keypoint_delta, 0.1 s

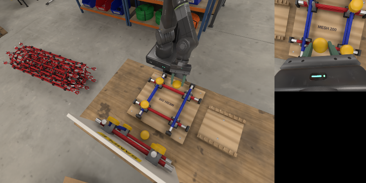R 160 697 457, -15 88 -46, -96 -1 29, 52. Base. Camera 817, -10 85 51, 99 12 0

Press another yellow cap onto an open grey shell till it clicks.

R541501474488500506519502495 B500500500
